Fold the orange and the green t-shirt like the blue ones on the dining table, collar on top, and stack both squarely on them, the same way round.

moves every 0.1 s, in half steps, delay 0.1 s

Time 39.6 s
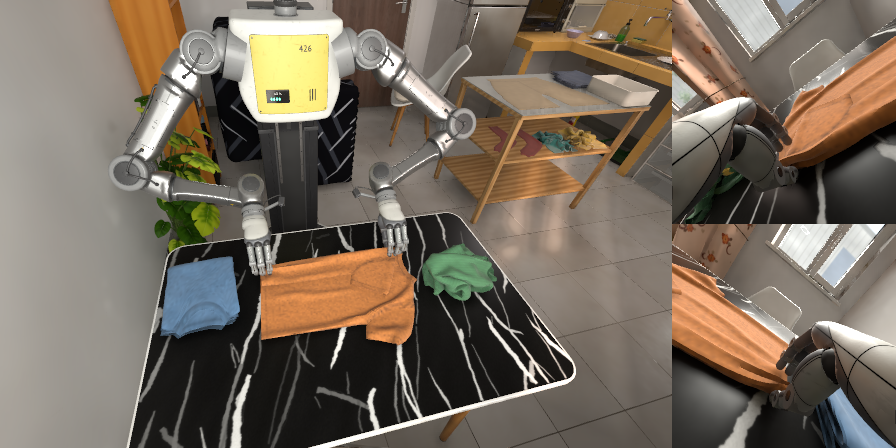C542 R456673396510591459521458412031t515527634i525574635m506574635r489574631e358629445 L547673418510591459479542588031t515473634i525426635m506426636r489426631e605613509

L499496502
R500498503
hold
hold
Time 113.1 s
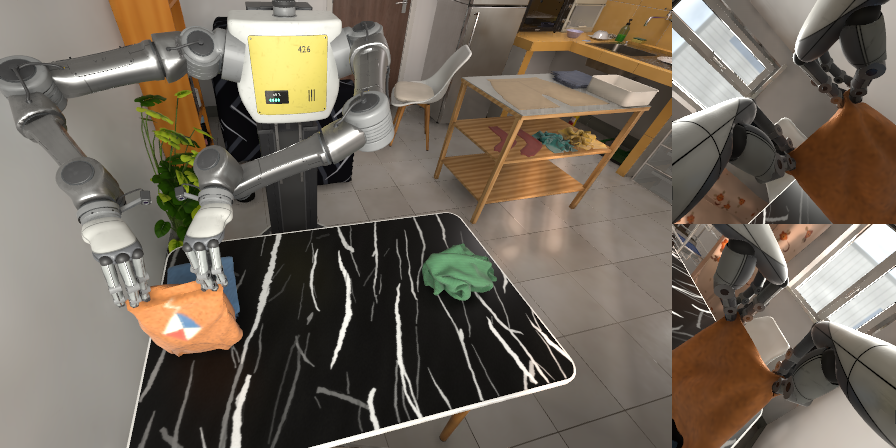C542 R413623335513588454566458437001t517540634i526556636m507558638r489551632e330567434 L443623344512588454499546589000t517460634i526446636m507445637r489449632e520573420

R489514522494500498500t506545475 L497514523496500499500t506457476
R491512524494500501500t506545475 L495510525496498499500t506457476
R490508525494500501500t506545475 L494504526t506457476e490506502
R490502525t506545475 L496502527496500499500t506457476e496502502
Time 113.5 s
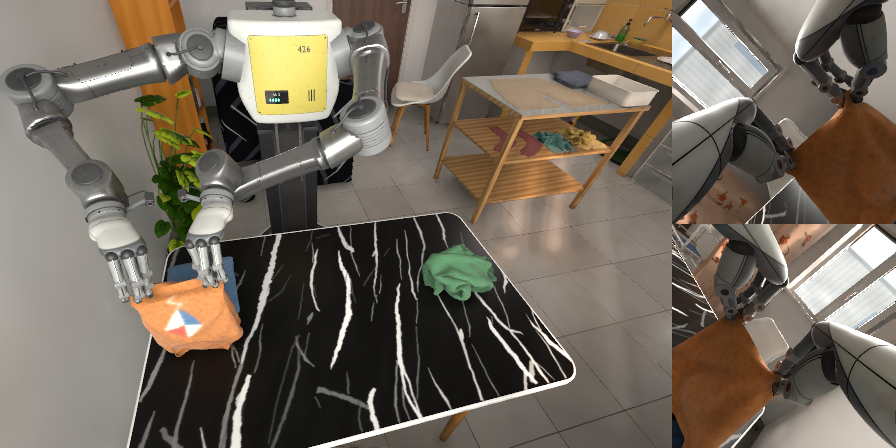C542 R412626340513586451565455439000t517540634i526556636m507558638r489551632e328573439 L442626348513586451499549587000t517460634i526446636m507445637r489449632e519576421

R490502528497500500500t506545474 L496500527t506457476e494502501
R490502528497500500500t506545474 L496500527498500499500t506457476
R490504525496502499500t506545474 L494502526498500499500t506457476
R490506525t506545475 L494506526497500497500t506457476
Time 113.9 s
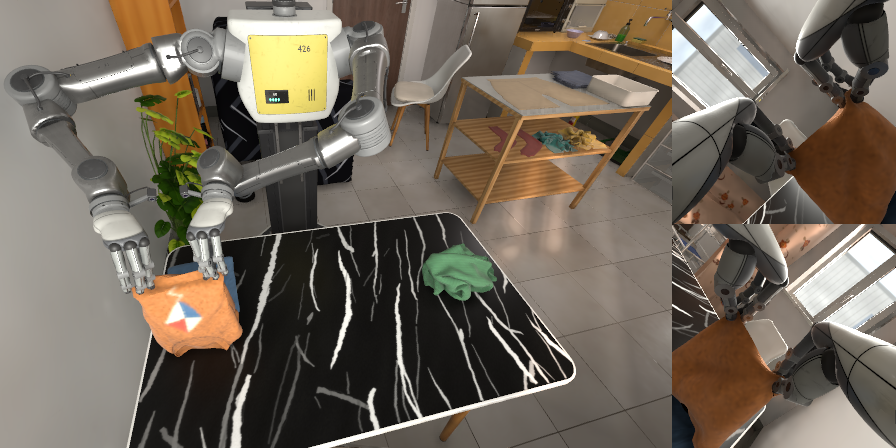C542 R410627346514585449565453440000t517540634i526556636m507558638r489551632e325576445 L440627354514585449500551586000t517460634i526446636m507445637r489449632e519577421

R490510525497500500500t506545475 L494508526t506457476
R491512524t506545474 L494510526497500500500t506457476
R491512524497500500500t506545474 L495510525497500500500t506457476
R491512524t506545474 L495510525t506457476e490506502
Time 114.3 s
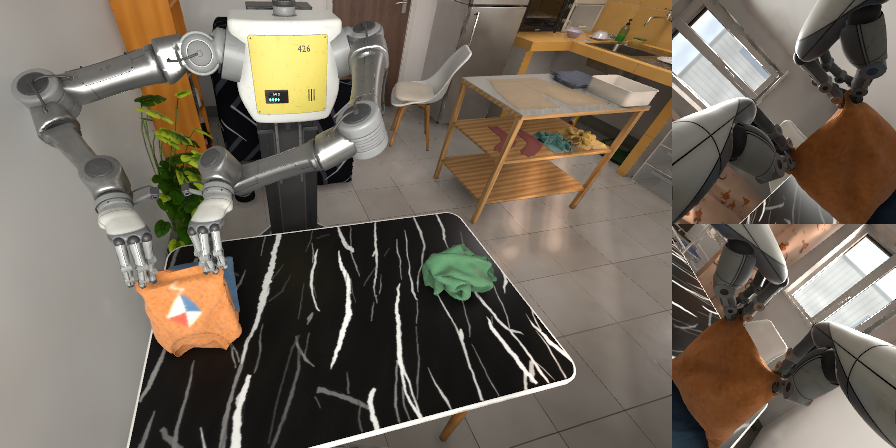C542 R408629351514584448564452441000t517540634i526556636m507558638r489551632e323579450 L438629359514584447500553585000t517460634i526446636m507445637r489449632e517579422

R490512525497500500500t506545474 L495510525498500499500t506457476
R490512525497500500500t506545475 L495510525497500497500t506457476
R491514524497500500500t506545475 L495510525t506457476
R491512524497500500500t506545474 L494510526497500500500t506457476
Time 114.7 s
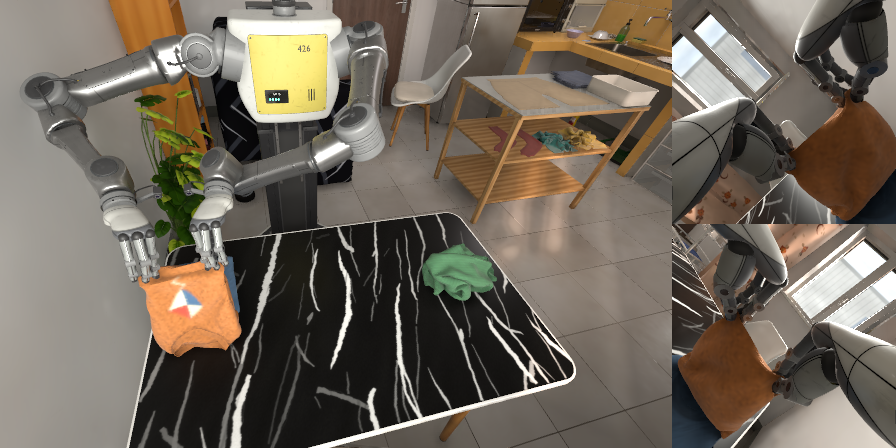C542 R407632356515583446564451441000t517540634i526556636m507558638r489551632e322583455 L437631364515583446501555584000t517460634i526446636m507445637r489449632e516581422

R491512524497500500500t506545474 L494512526t506457476
R491512524497500500500t506545474e496522527 L495512525498500499500t506457476
R489514522497500500500t506545474e497518523 L495512522498500499500t506457476
R489516522t506545475 L495514522t506457476
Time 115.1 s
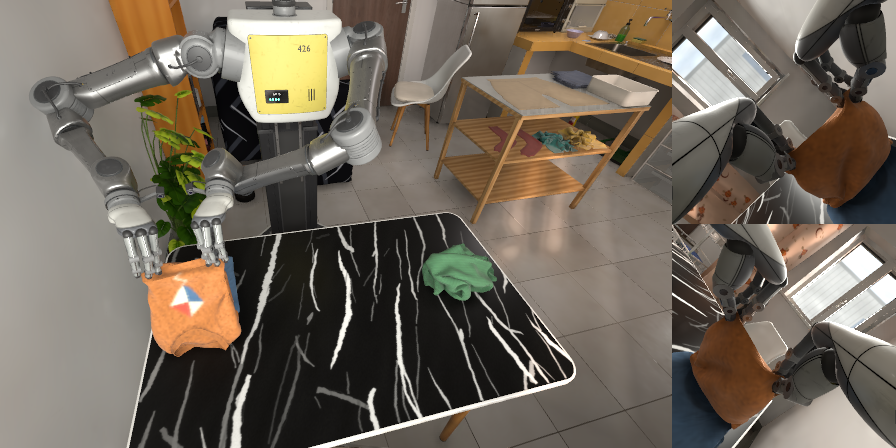C542 R405634360516582445564449442000t517541634i526556636m507558638r489551632e321587461 L435634368515582445501556583000t517460634i526446636m507445637r489449632e514584423

R491516521t506545474 L495514522t506457476e489508504
R492516519t506545474 L496514520t506457476e489508504
R494518521t506545474 L498516522t506457476e491512505
R492518522t506545475 L498518522t506457476e488514505
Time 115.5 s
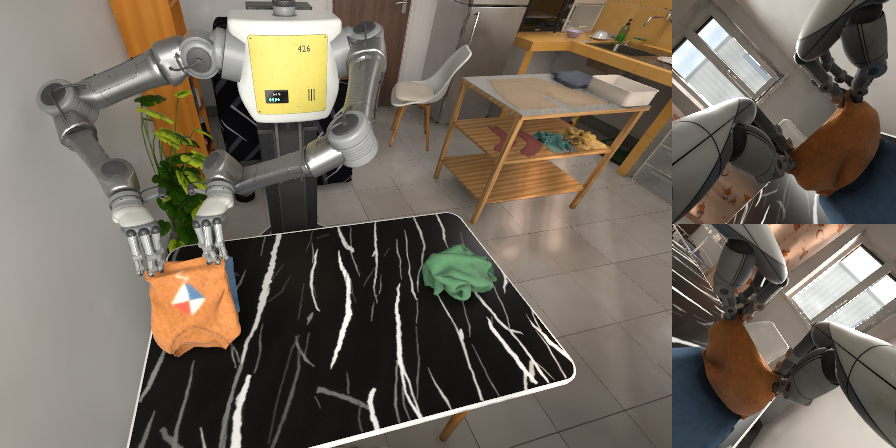C542 R404638364516582445564449443000t517541634i526556636m507558638r489551632e320590466 L434638373515582444501556583000t517460634i526446636m507445637r489449632e512586424

R492516519t506545475 L496516520t506457476
R492518519t506545474 L496514520t506457476
R492518519t506545474 L496516520t506457476
R491518521t506545474 L496516520t506457476e491528511
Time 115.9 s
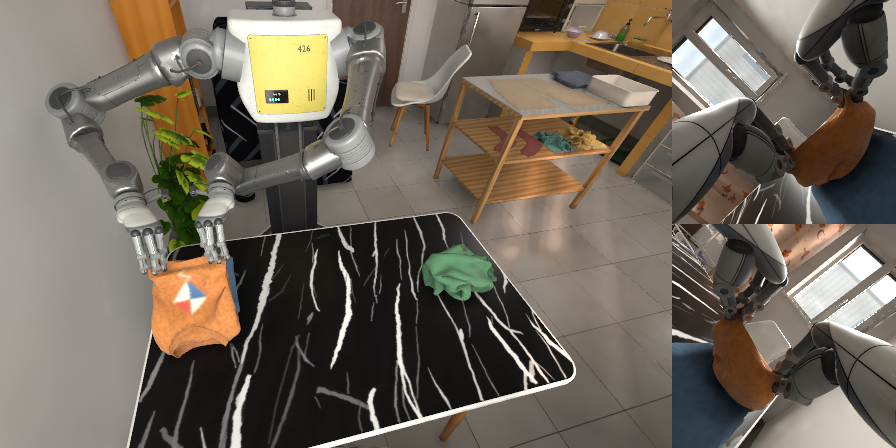C542 R402642368516582445564449443000t517541634i526556636m507558638r489551632e320594471 L433642377515582444501556583000t517460634i526446636m507445637r489449632e511589425

R491518521t506545474 L496516520t506457476e494534513
R492516519t506545474 L496516520t506457476e496534515
R494518521t506545474 L496516520t506457476e496532515
R492518519t506545474 L496516520t506457476e493530515
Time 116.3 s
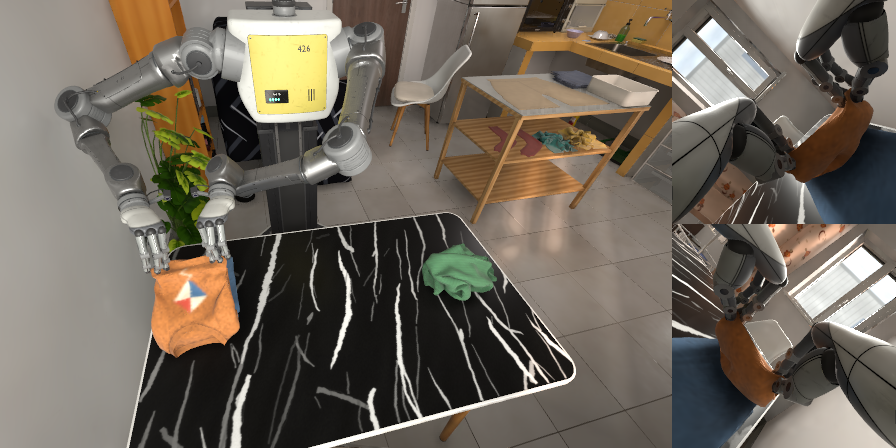C542 R401646372516582445564449443000t517541634i526556636m507558638r489551632e320598476 L431646380515582445501556583000t517460634i526446636m507445637r489449632e510595428

R494512513t506545474 L499510514t506457476e494520511
Rt506545474 Lt506457476
Rt506545474 Lt506457476
Rt506545474 Lt506457476
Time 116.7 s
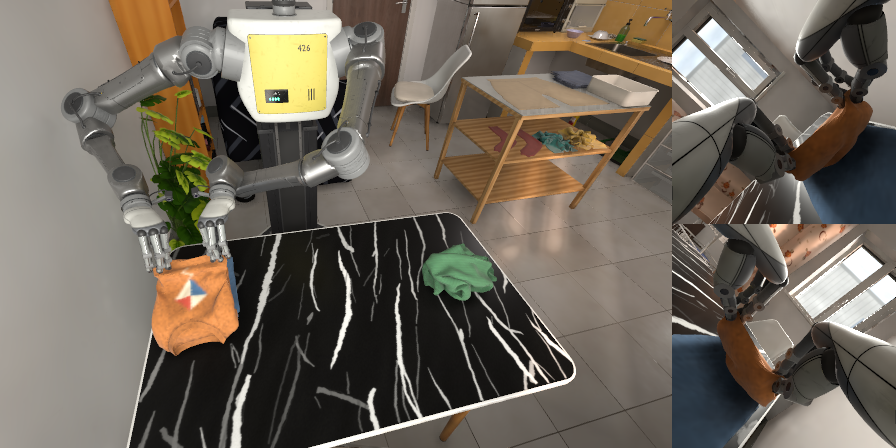C542 R400648374516582445564449443000t517541634i526556636m507558638r489551632e321601480 L431648383515582445501556583000t517460634i526446636m507445637r489449632e509599430

Rt506545474 Lt506457476
Rt506545474 Lt506457476
R496502507t506545474 L502502507t506457476
R494508513t506545474 L499508514t506457476e497520510
R492512516t506545474 L496512517498500499500t506457476e495530516
